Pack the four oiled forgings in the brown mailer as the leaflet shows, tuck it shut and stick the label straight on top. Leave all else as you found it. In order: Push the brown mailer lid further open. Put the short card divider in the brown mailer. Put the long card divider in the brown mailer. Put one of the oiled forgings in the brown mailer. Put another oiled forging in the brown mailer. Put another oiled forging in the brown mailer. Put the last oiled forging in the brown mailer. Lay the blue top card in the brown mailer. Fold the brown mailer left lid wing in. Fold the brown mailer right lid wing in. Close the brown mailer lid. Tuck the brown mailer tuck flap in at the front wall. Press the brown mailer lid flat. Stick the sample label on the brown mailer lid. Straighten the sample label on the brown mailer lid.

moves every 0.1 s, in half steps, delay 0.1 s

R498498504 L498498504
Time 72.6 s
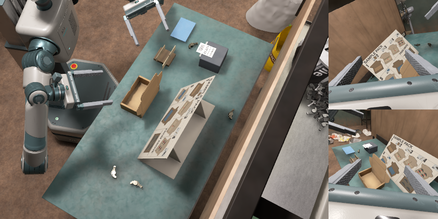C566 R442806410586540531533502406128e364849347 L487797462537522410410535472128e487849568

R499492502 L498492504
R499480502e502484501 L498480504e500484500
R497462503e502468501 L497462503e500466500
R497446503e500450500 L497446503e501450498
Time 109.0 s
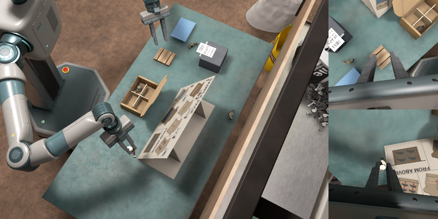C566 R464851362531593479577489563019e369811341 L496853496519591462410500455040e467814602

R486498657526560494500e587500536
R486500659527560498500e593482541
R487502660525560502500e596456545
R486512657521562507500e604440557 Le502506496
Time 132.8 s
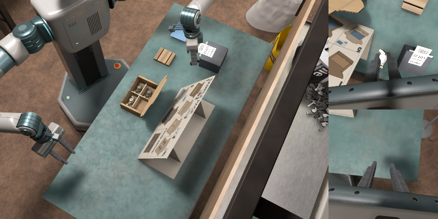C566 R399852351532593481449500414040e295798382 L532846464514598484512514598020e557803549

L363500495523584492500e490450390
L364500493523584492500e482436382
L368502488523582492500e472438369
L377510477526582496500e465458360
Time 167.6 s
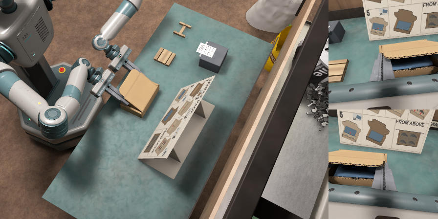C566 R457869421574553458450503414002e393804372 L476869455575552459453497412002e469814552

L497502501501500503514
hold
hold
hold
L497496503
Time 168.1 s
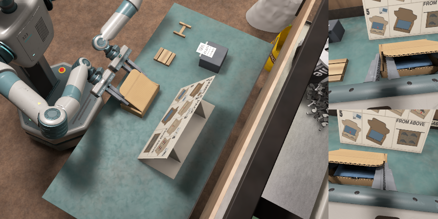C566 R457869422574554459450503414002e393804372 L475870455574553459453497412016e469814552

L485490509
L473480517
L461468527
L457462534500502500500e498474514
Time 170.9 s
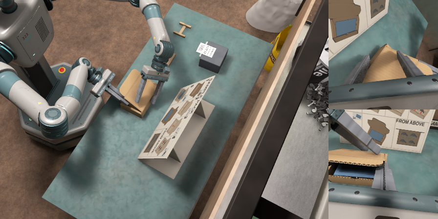C566 R457870422574553458449503414002e393804372 L476871423465570437421442480081e469822545

hold
hold
R495496502
R475482513e504482506
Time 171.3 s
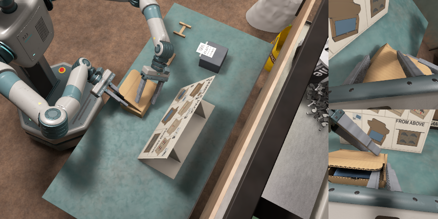C566 R457870421574553459449503414016e393804372 L476871423465570438421443480081e469822545

R452464527e513446527
R438450554e530406563
R438444576498500499500e544378603
R461442592494498500500e548370639
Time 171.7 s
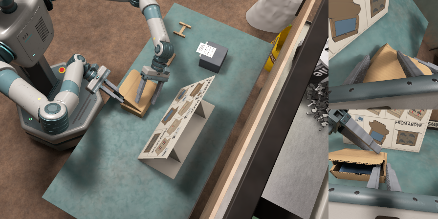C566 R451865426574553459450504414016e395796376 L476872423465570438420443480081e469822545

R489446599490498498496e546394639
R516458587e535440612 L498506504
R529474564496500500496e523474570 L497510501
R524486536500500500497 L497512501
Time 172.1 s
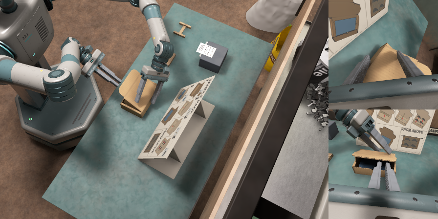C566 R448856442576550458451500413012e404777399 L476871424465570438420443480081e469822545

R511494515500498500497
hold
R497498501500500500497 L496502500
R498498499500500500500
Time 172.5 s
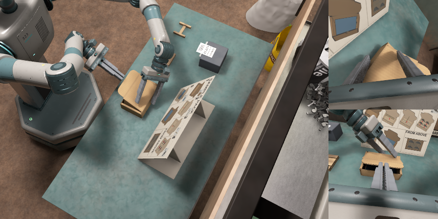C566 R451854447575550458451500413004e405776404 L476873424465570438421443480081e469823545

hold
hold
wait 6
R502502496500502500500 L496500500501502498500
R507504494 L496498500501504498500
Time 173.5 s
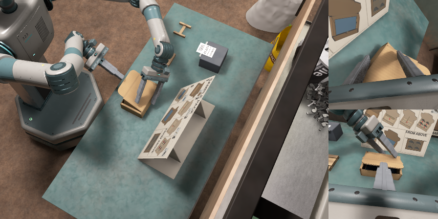C566 R451854447575550458451500413000e405776404 L476873424465570438421443480081e469823545

R515508489
R521512487
R515516489
R508516492
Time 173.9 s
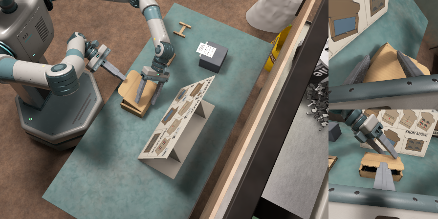C566 R453855446575550457450500413000e405777403 L476872424465570438420443481081e469823545

R507522494 L496500500
R505526493
R504530495e510522506
R502534494e511524509
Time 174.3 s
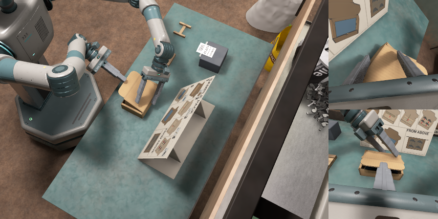C566 R453858446575550457451500413000e406780403 L476872423465570438419444482081e469823544

R504534495
R507534494
R513532490
R515530489499502497500
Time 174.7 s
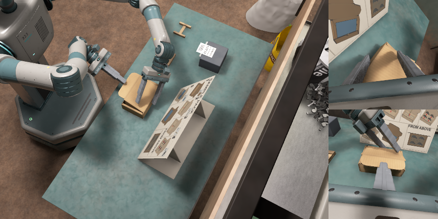C566 R453864446575551458451500413000e408783404 L477872423466570438419444482082e469823544

R516528487
R515522489
R510514491
hold
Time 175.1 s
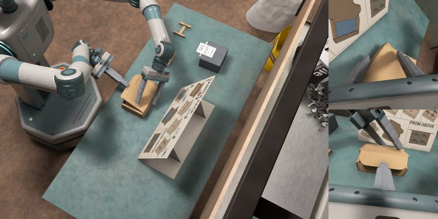C566 R455869445575550457450500413000e409788404 L477872423465570438419444482081e469822545

hold
hold
R513500490505500509500
R523502486509500515500e478486458
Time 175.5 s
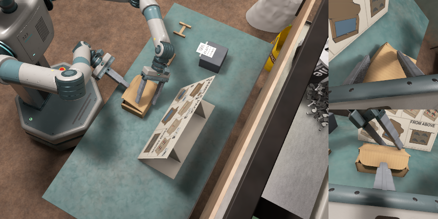C566 R456870444575550457450500413000e409789404 L476872423465570438419444482081e469822545

R524502484512500518500e475482461
R515504489510500517500e480488466
R507504494509500515500e484494472
R502506496509502515500
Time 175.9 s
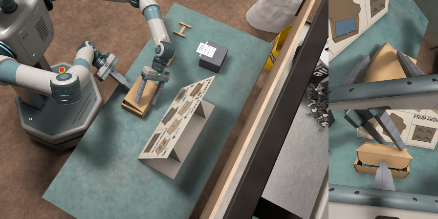C566 R459871442570560460450500413000e406786398 L476872423465570438420443481081e469823545

R499510497509502515500 L493504501
R498512499510500517500 L493506501
R496512500510500517500 L493512501
R496508500510500517500 L493518501
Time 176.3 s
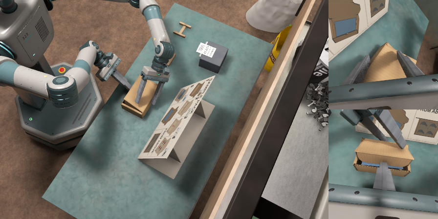C566 R459872442563568463450500413000e404785394 L476873423465570438419444482081e469823545

R495506502509500515500 L493518501
R495502502506500511500 L493516501
R497502501504500506500
R498500499 L495510502
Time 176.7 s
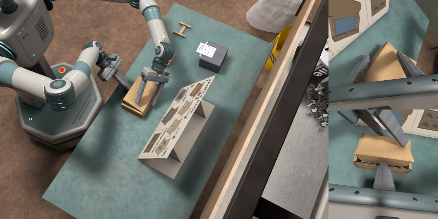C566 R458874443556576467450500413000e402785391 L476874423465570438420443482081e469824545

hold
hold
hold
R490474504503500503500e490476498
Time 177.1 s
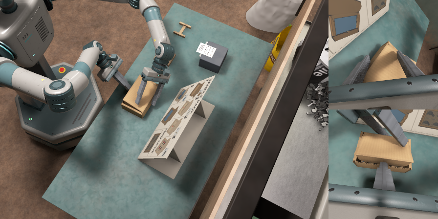C566 R458874443555577468450500413000e402786391 L476875423465570438420443482081e469824545

R484450508506500511500
R492426503511500520500
R512424492514500528500
R538442477518500529500
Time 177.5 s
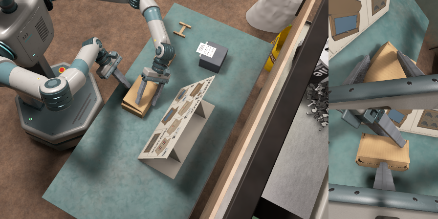C566 R457868444551581470450499413000e399780389 L476875423464570438420443481081e469824545

R554472470518500525500
R545508475511500515500
R526532485
R506544496e512528498
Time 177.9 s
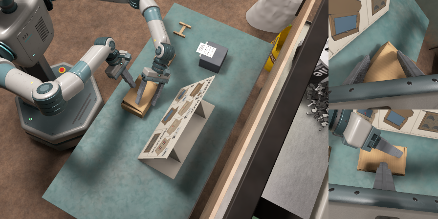C566 R464861439537590478450500413000e395779384 L476875423464570438420443481081e469824545

R496544500e511524500
R495530502
hold
hold
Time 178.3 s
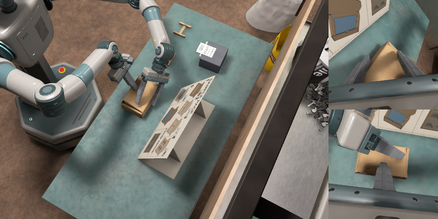C566 R465866439538590478450500414000e397782384 L476875423465570438420443481081e469824545

hold
hold
hold
hold
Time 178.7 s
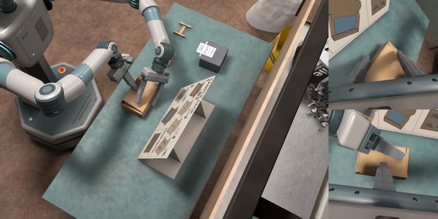C566 R465866439538590478450500413000e397782384 L476875423465570438420443481081e469825544

hold
R495498502
R488474502
R464466509498498495500 L495504502
R439470511492500484500
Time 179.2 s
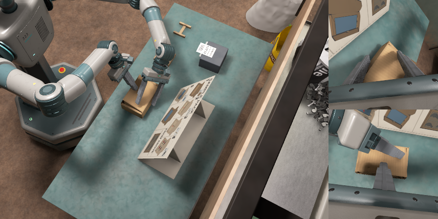C566 R465864439537590478450500413000e396781384 L476875423464570438420442481081e469825544

R427510508488500478500 L492504503
R436548502488500478500e510512506 L495506502
R462566493491500485500
R488562488
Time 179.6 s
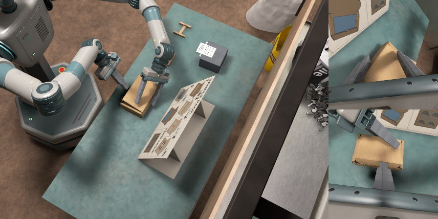C566 R453867440549583473450500413000e395779384 L476875424464570438420443481081e469825545

R504540486
R509518489
R510504491
R512500492
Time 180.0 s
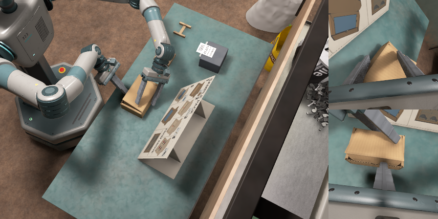C566 R454874438550582471450500413000e397784384 L476875423464570438420442481081e469825545

R512500492
hold
hold
hold
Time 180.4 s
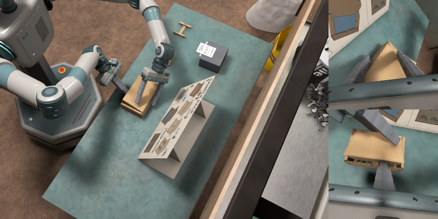C566 R455874437549582471450500413000e397784383 L476875424464570438420442481081e469825545

hold
hold
hold
hold
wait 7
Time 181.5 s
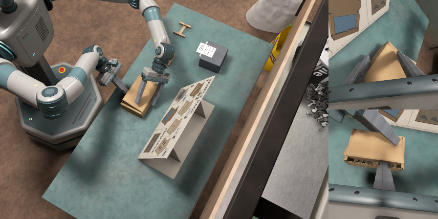C566 R455874437549582471450500413000e397784383 L476875424464570438420442481081e469825545

hold
hold
R500496500
R497496501
hold
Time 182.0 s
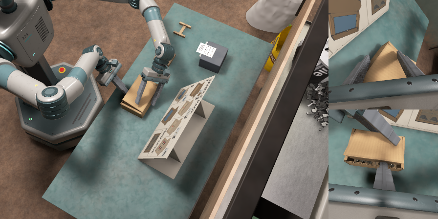C566 R455874437549582471450500413000e397784383 L476875424464570438420442481081e469825545

hold
L496502500
R503492499 L496500500
R503490499 L496498500
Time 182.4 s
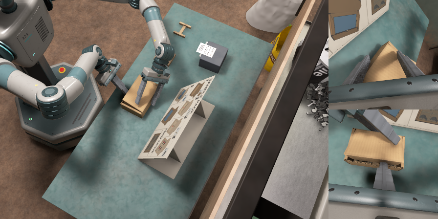C566 R454874437549582471450500413000e397784383 L476875424464570438420443481081e469825545

R503488499 L497496501
hold
L497496501
hold
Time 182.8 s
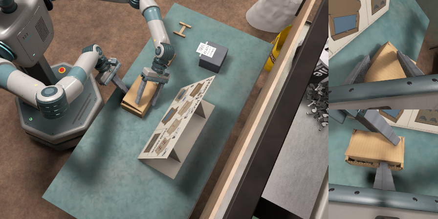C566 R455873438549582472450500413000e396783383 L476875423465570438420443481081e469824545

hold
hold
hold
R491480507501500503500
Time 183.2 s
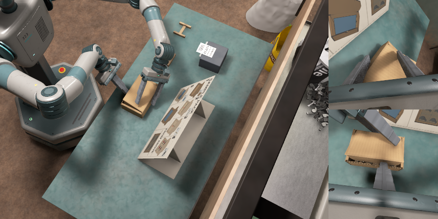C566 R455873438549582471450500413000e396783383 L476875424465570438420443481081e469824545

R485460515504500506500e488470502
R499438517506498511500e483458504
R524430515509498515500
R552444505512500518500
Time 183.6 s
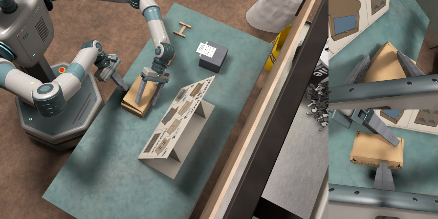C566 R454866440546585474451500413000e395779384 L476875424465570438420443481081e469824545

R567472496512500518500
R556508491507500514500
R532532492
R508542497
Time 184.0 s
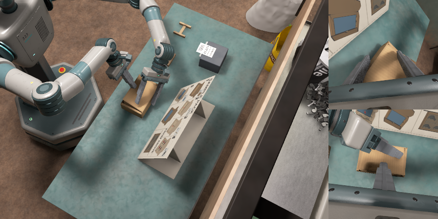C566 R465862439536591479451500413000e395778384 L476875424465570438420443481081e469824545

R496540500 L496498500
R495526502501500498500
hold
hold
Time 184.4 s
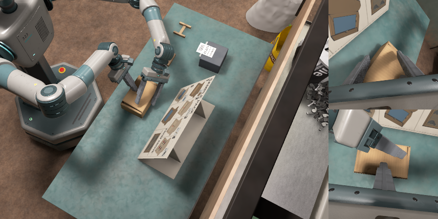C566 R465868439537591479451500413000e397783384 L476875424465571438420443481081e469824545

hold
R496512500 L509464499
R496522500e506510502 L521430502
R495528502 L537406524498492504500
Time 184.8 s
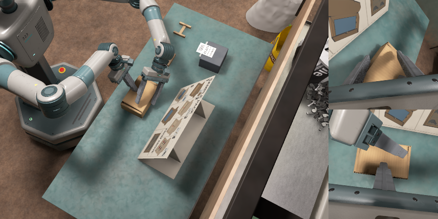C566 R465870439537591479451500413000e397783384 L477872423465570438420443481080e469823544

R496526500 L549412555499484508500
R496518500 L565440588497468518500
R497506501500498500500 L578472609494454526500
R496474498499494502500 L586496621491446533500e490522632
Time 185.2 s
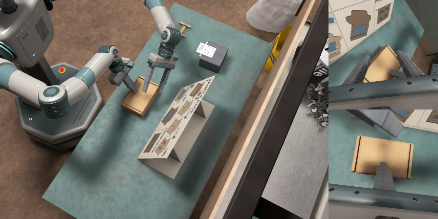C566 R464874439537591479451500413000e398785384 L486858434468567433427438472080e469817552

R498448495501484503500 L587500623489444537460
R501442481501462507500 L586500625487446540460
R503458467502440510500 L586500625487448542465
R506474455502426510500 L589500624484450543500
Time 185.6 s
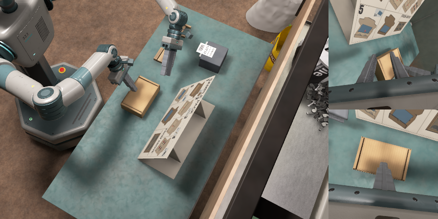C566 R464867437537592485464499407000e394782381 L502858456479556420456422456040e467821576

R509480452503422508500 L590500622481452544500
R509480454503420503500e447530435 L587502623481454546500
R508480456504420500500e451534441 L587504623477456549500
R508480456504420495500 L587516623475460550500
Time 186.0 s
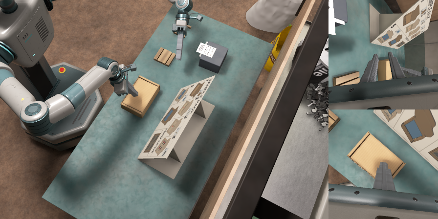C566 R466863429535593504511500401000e384786368 L519859478491543410493410458031e461827593

R509482454504422491500 L585528618475462550500
R509484458504428491500 L576540603476468546500
R506486466504438491500 L560542586477474540500
R502490479503460493500 L536530554485484526500
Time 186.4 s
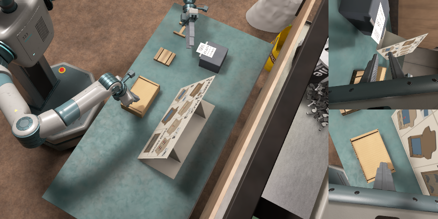C566 R468860422533592522554501416000e376793359 L534864498501527404529408474031e456835600

hold
R497496497
L498498499
hold
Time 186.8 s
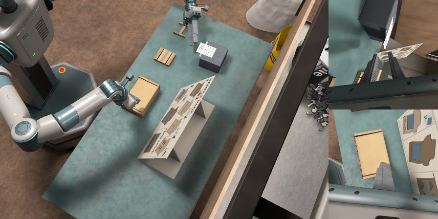C566 R468859420532591527565500424000e374796357 L537867503504522403538410481031e456839600

hold
hold
hold
L497496497
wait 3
L510502482
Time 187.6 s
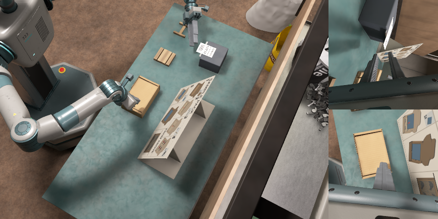C566 R468859420532591527564500424000e374797357 L537868503504523403538410480031e456839599

L522508468
R498498499 L534508460
L539504469
L527498481
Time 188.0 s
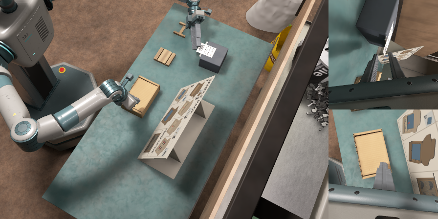C566 R469859420532591527564500424000e374796357 L542869498503522403538409480031e459840592

L512496492500498500488
L501488498
L498480499
L498482499
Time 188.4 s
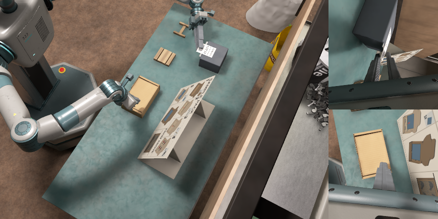C566 R468859420532591527564500424000e374796357 L545868497504522403538410481019e461840586

L496488498
hold
L496496500501500498482
hold
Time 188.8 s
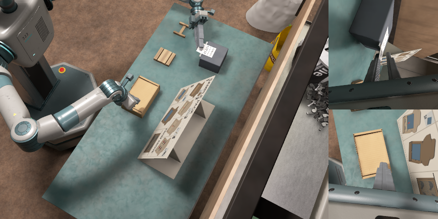C566 R468859420532591527564500424000e374796357 L545867497504522403538410481019e461839587

hold
hold
hold
hold
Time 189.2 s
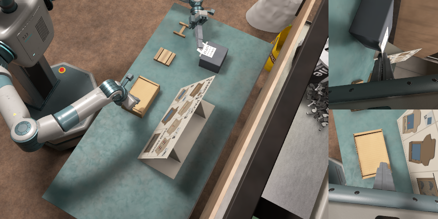C566 R468859420532591527564500424000e374796357 L545867497504522403538409481000e461839587

L498498499500500500500
hold
hold
hold
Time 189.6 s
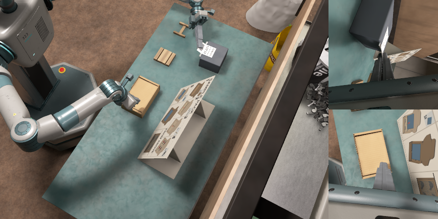C566 R468859420532591527564500424000e374796357 L545867497504522403538409481000e461839587

L496472498
L492446494
L466430477
L435434458e486470555
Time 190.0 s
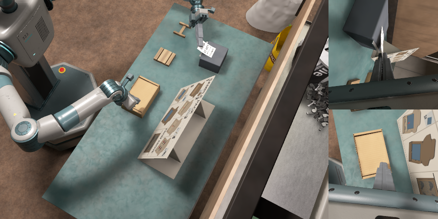C566 R469859420532591527564500424000e374796357 L545862496504522403538409481000e461838588

L406446435500502500500e480474559
L385460422e480480552
L374476413e483488541
L370486411500502500500
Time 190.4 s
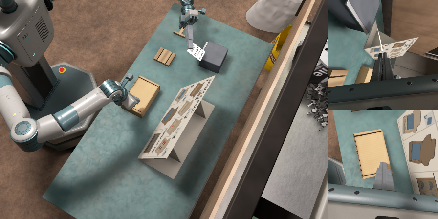C566 R468859420532591527564500424000e374797357 L528853485504523403538409480000e457832599

L369492408500504500500
L369496408
L369498408
L370496411
